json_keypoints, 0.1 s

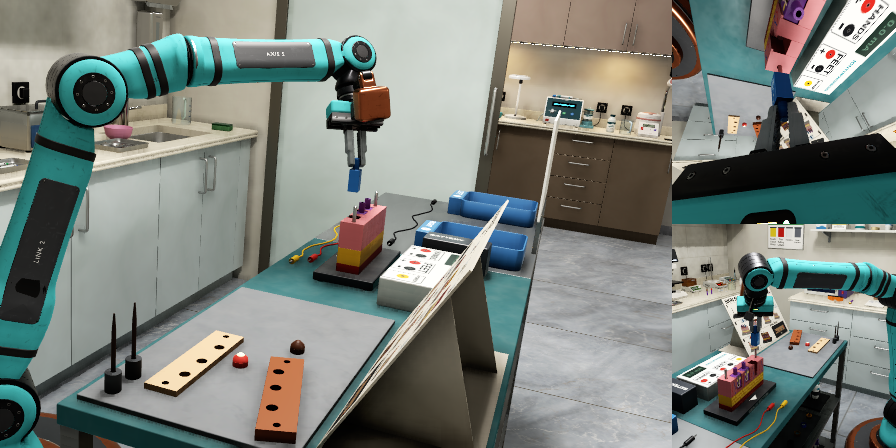R 498 523 254, 32 -35 -88, 74 67 0, 12. Camera 1084 -755 480, -42 87 -25, 88 46 10
{"arm": {"points": [459.7, 565.3, 359.4, 486.2, 512.7, 253.6, 509.8, 534.0, 253.7]}}

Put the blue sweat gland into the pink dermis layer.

{"arm": {"points": [464.4, 588.1, 320.0, 491.4, 537.2, 214.3, 507.4, 549.7, 214.3]}}
